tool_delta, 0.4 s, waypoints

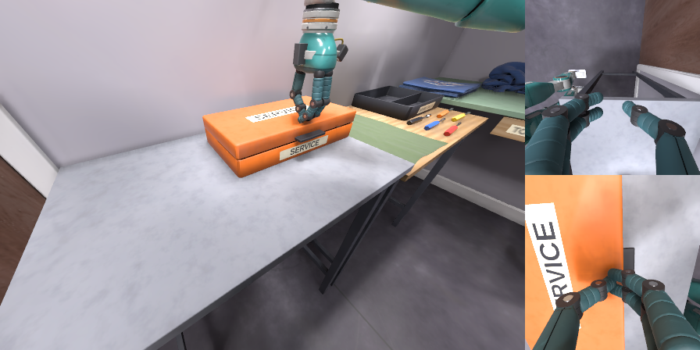R 97 139 399, -1 100 1, 55 1 -84, 0, tips 0 -4 144, 12 2 145, -12 2 145. L -346 108 58, 1 100 0, -52 0 85, 26, tips 0 22 146, 12 -21 147, -12 -21 147. Base. Head -32 38. Camera 234, 0 62 79, 100 0 0

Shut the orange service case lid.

R500500505500500500500t500520487i500484492m500484492 L500501499500500500504t500504500i500496500m500496500 B500500500
